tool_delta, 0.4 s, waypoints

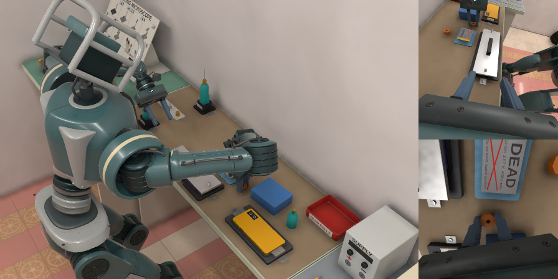R 120 1185 1179, 1 100 0, 62 0 78, 28. L -166 1070 1401, 45 62 -65, -82 0 -57, 50. Base. Camera 1203, 0 64 77, 100 0 0

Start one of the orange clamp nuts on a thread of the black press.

R500500494500500499494 L500500500
